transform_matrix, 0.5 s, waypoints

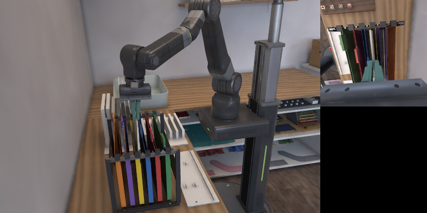R 551 316 355, 6 0 -100, 100 0 6, 4. Base. Camera 592 1194 766, -14 -91 -40, -98 17 -5
matrix: 0.004 0.998 0.056 0.551 1.000 -0.004 0.000 0.316 0.000 0.056 -0.998 0.355; gripper: 0.004
base: 0.000 0.000 0.000

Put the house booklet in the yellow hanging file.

matrix: 0.005 0.998 0.057 0.553 1.000 -0.004 -0.005 0.315 -0.004 0.057 -0.998 0.259; gripper: 0.000
